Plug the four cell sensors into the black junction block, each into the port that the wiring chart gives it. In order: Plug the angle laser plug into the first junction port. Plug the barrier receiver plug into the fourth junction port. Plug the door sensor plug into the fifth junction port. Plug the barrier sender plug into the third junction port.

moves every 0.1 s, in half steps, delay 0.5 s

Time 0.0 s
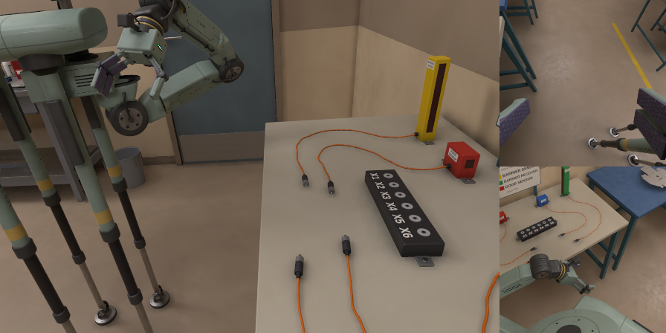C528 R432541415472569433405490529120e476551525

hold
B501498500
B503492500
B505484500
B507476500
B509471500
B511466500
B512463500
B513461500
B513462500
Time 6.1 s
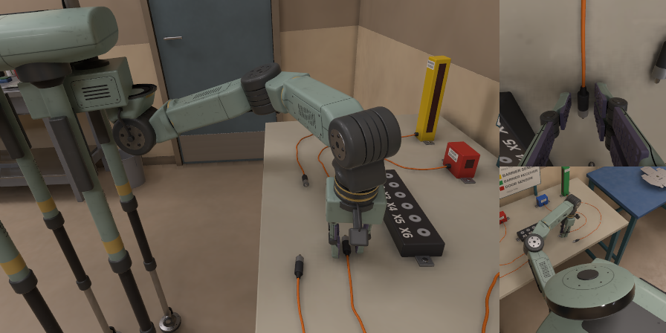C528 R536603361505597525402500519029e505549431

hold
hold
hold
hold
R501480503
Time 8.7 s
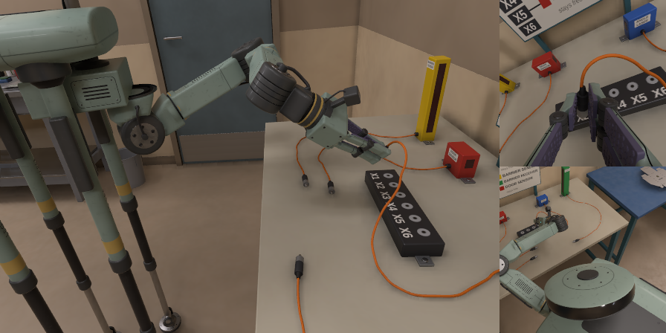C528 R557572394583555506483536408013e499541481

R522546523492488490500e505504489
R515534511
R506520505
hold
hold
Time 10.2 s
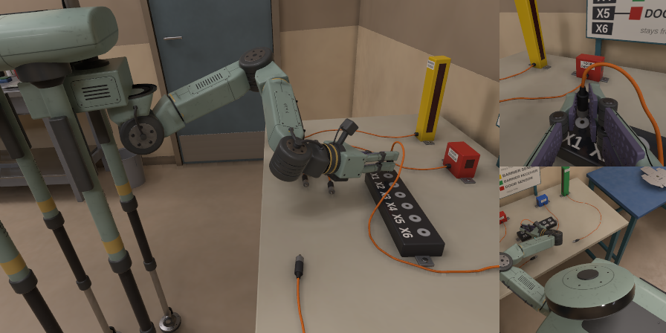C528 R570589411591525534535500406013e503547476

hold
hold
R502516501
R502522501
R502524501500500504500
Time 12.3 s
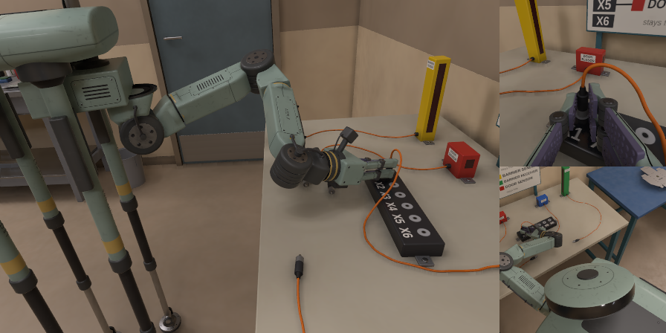C528 R570593411591526534535500406013e504548475

R463478485
R470476488
R483484494
hold
hold
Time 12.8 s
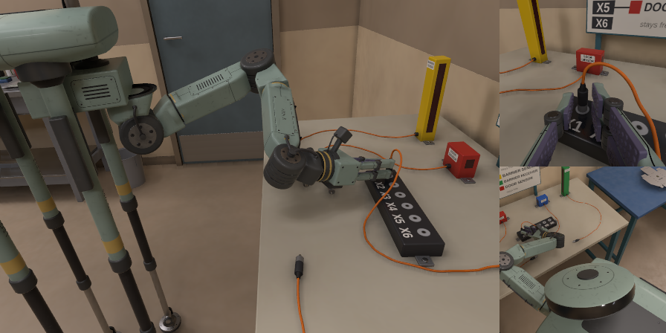C528 R566592409591525533535500406023e504548474

hold
hold
R491484491501504503500
R477468483506508507503e489470499
R465462471516520518503
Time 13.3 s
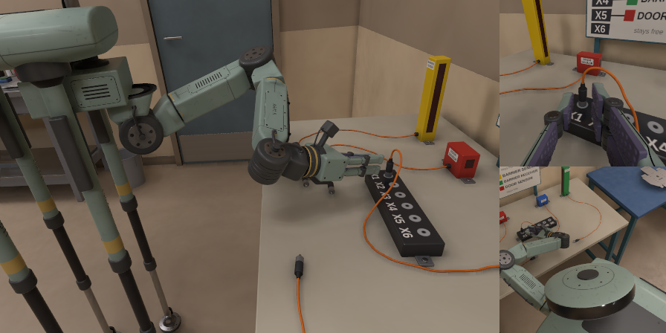C528 R559587407591525534535500406023e503545473

R458464457526534530500
R452468445531542538500e483474518
R451476440534544542500e494496513
R451482438535548543500e497496501
R450486435535550543500e500494491
R451490434535550543500e515518476
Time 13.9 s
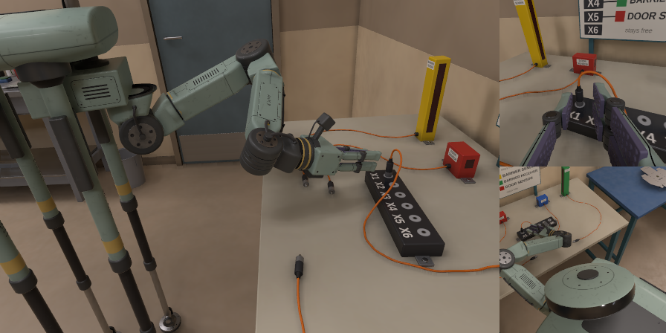C528 R555582403591529528527507404026e501540473

R453496434535548543503e522524462
R454502437535548544500e516510450
R452504436535548543500e512500440
R453506439535548543500e512502431
R455510440535548543500e512506422
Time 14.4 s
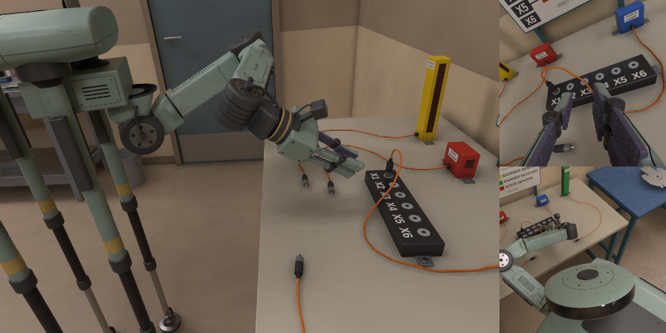C528 R541575387581558505477539411026e499536475

R456516442535548543500
R457522441535550543500
R460528444535548543500
R460536449535548543500e493516400
R466542458530542536500e488508415
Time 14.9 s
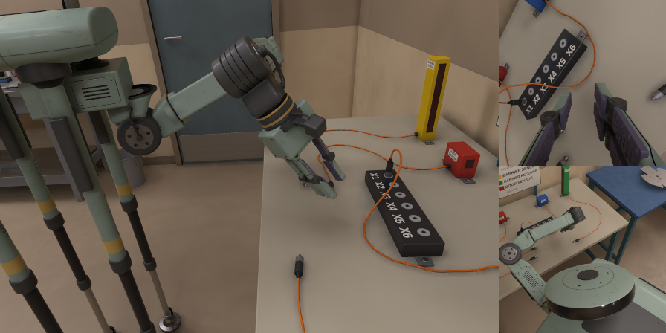C528 R528576370552586499426544449029e503539460

R477544469524534529500e485504436
R487542481514522517500e490502460
R493536490506510507500e497504483
R499520497501502503500e501504498
hold
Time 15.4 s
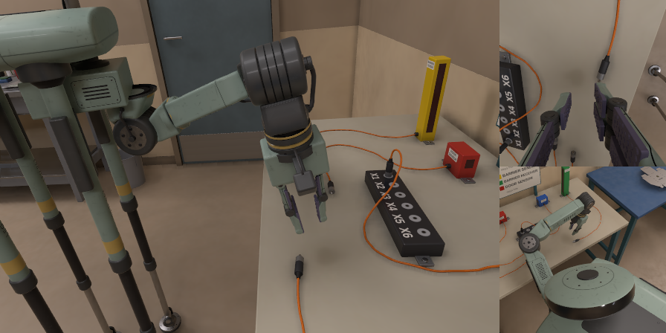C528 R516582355516598515401516501029e504542434

hold
R500500500
R500502500
R498514499
R498526499
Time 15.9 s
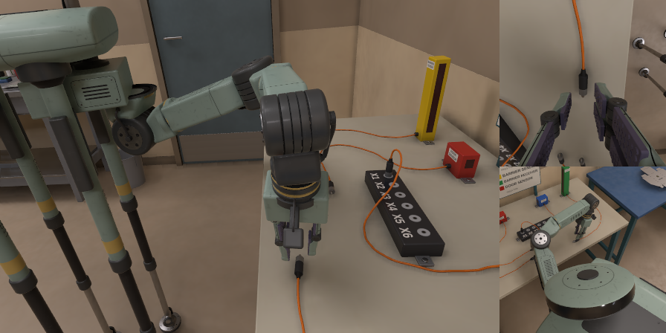C528 R513592350505596526402500519029e502543424

R500536500500502500500
R500538500
R497534501
R499526502
R500516500
R501508498
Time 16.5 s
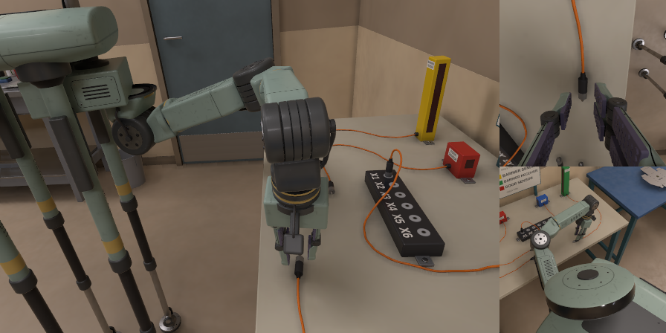C528 R512595350505597526402500519029e502545424

hold
R500500500
R500500500500500500471
hold
hold
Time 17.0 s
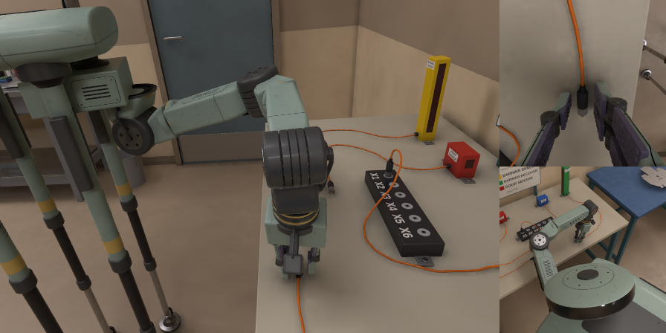C528 R512603350505597526402500520029e503548425

hold
hold
hold
hold
hold
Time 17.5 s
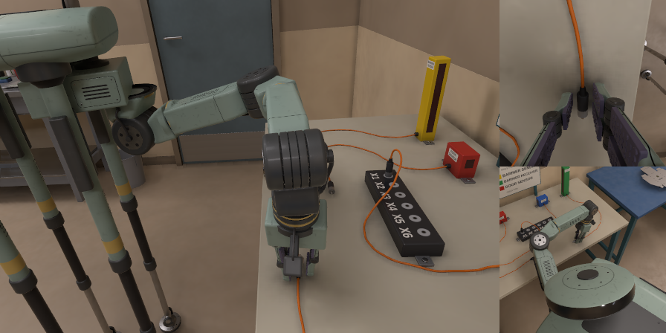C528 R512603350505597526402500520021e504548424

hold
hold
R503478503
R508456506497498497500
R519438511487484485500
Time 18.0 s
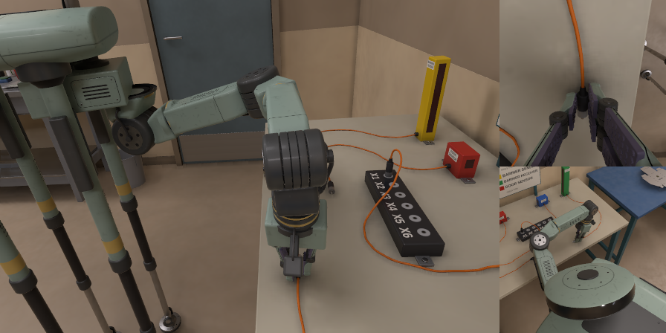C528 R512603350505597526402500520014e504548424

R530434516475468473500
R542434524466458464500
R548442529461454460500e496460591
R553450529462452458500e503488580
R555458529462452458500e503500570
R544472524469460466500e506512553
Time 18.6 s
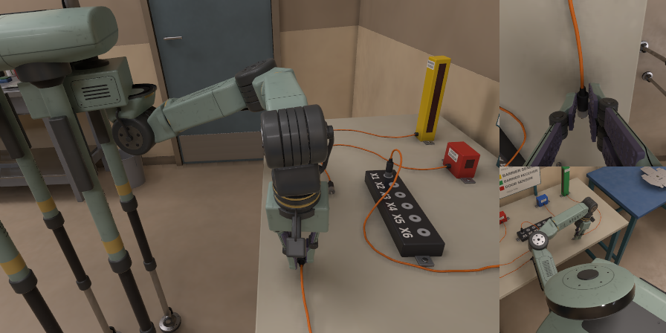C528 R514595351508597522401505515014e503544427

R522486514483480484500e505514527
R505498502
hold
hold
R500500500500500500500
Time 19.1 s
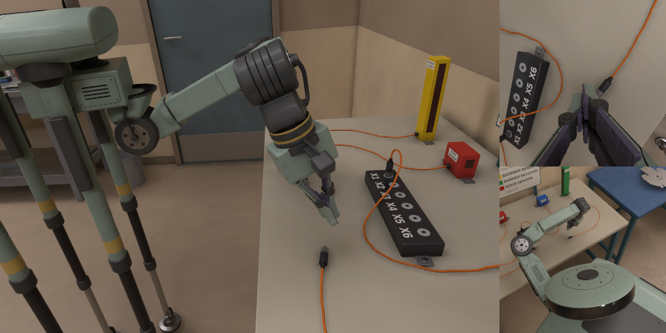C528 R528580358540592498414537466000e503536449

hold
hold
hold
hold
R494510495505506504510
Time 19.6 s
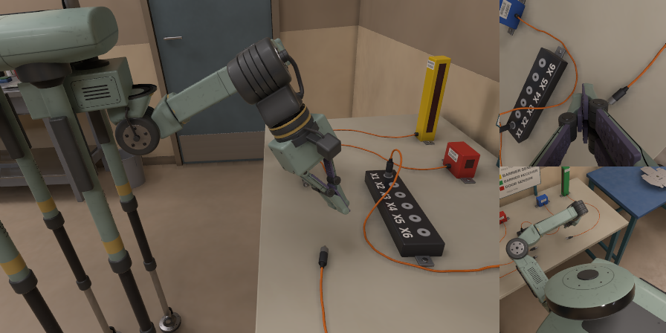C528 R530578360547588495420540455000e504538452

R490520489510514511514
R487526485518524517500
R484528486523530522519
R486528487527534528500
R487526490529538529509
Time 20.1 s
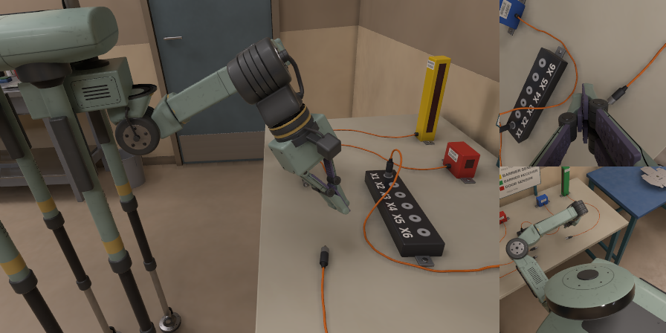C528 R530578360547588495420540455000e504538452

R489524491529540529500
R490522493531540529500
R492518494527536528500
R493516497521530521500e490494456
R496514498516520514500e489490471
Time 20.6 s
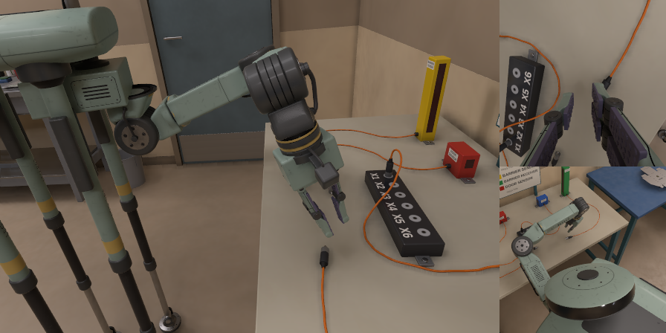C528 R527585357530595503406530482023e505542444

R498510499509512509500
R500508500505506504500
R500504500502502501500
R500500500
hold
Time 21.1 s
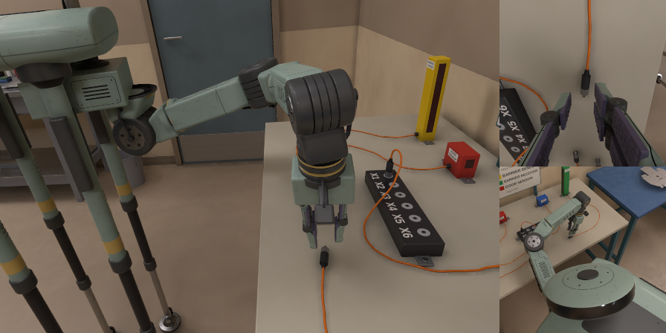C528 R524591355510597521402505520029e504545430

hold
R500512500
R500526500
R502536501
R500538500
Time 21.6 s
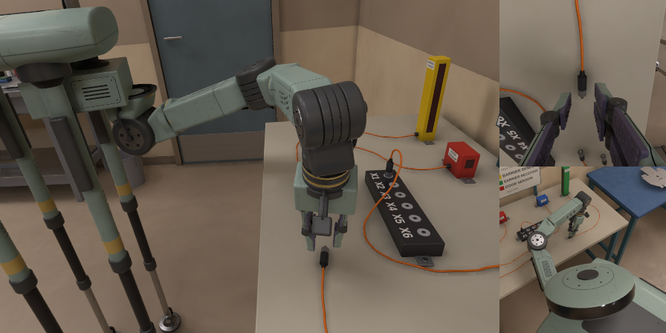C528 R524592355507597525404500526029e503545427

R500534500
R500528500
R500516500
R500508500
R500504500
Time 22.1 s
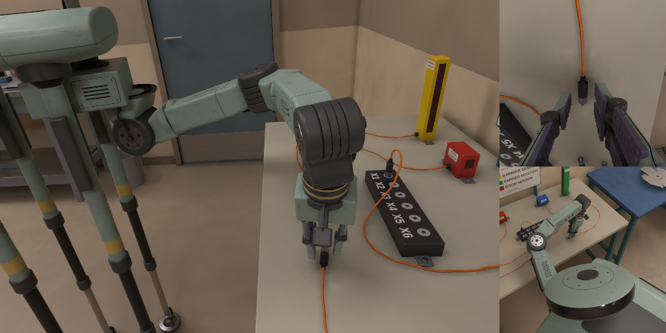C528 R524598355507597525403500526029e504547428

hold
R500500500500500500471
hold
hold
hold
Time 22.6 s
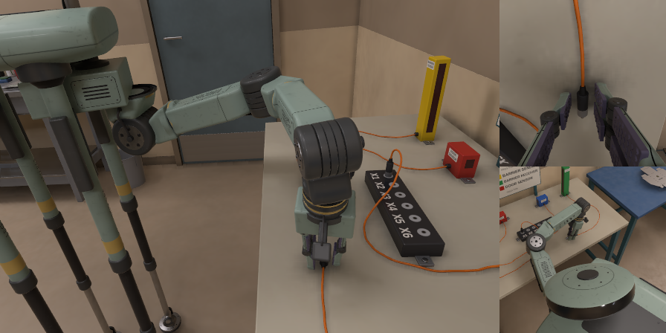C528 R524603355507597525403500526029e505550428

hold
hold
hold
hold
hold
hold
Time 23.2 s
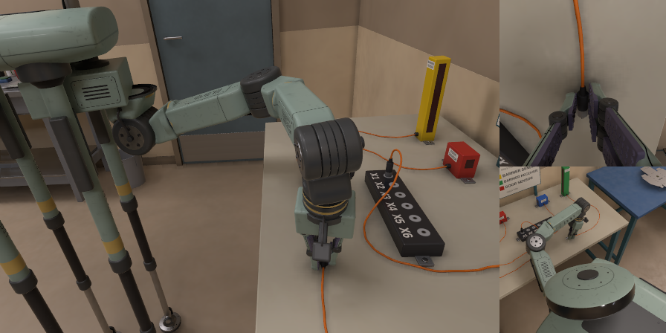C528 R524603355507597525403500526014e505550429

R502480501
R505458504498498499500
R512442508488486488500
R522436514478472477500
R529438518468462470500
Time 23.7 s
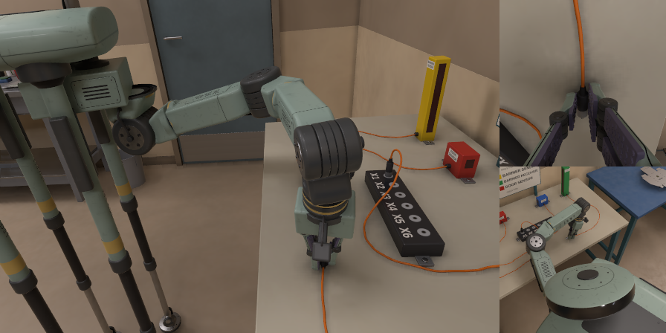C528 R524603355507597525403500526014e505550429

R533444519465456466500
R537452521464454464500e494472576
R536460523464456464500e501500569
R538466524462454463500e502506563
R538470524462454463500e504514554
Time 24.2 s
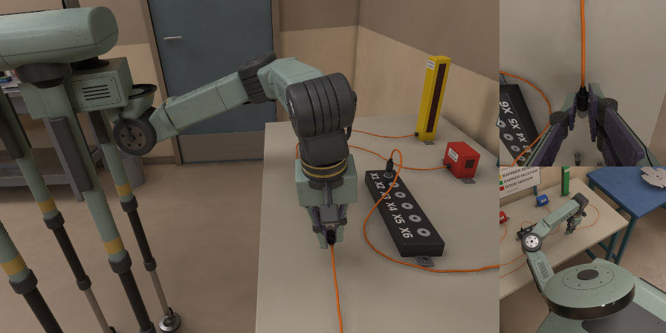C528 R528590357516598515402514511014e504543434

R538472524465456462500e506522545
R539478525464456464500e501514536
R541480525462454463500e497504530
R539482525462454463500
R540488527463454461500
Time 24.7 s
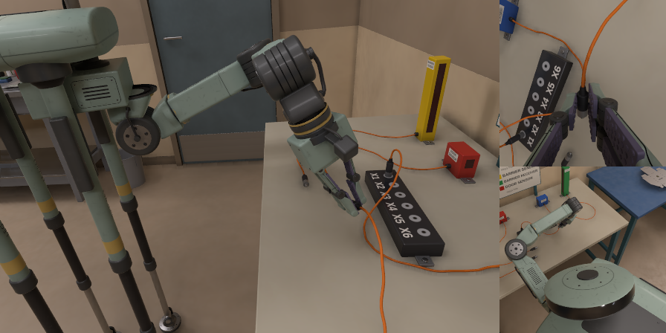C528 R537580362543590496415539466013e504539454

R540494527465454462500
R540498527464454464500
R542504528462454463500e506508478
R544514529462454463500e508512473
R544522529464456464500e512524464
